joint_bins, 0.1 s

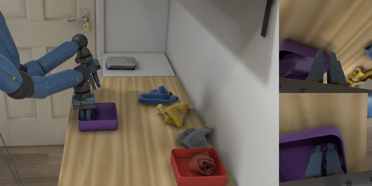R joints -52 35 49 -4 -82 -37, 437 220 807, 8 0 -100, -100 0 -8, 12. L joints 33 8 106 16 -100 -96, 481 400 897, 32 -12 -94, 88 39 25, 13. Torso joints 707. Base. Camera 501 -1135 1590, 11 90 -43, 99 -11 3

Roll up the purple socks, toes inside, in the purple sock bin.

128 128 128 129 128 128 22 128 128 128 128 128 128 36 128 128 128 128
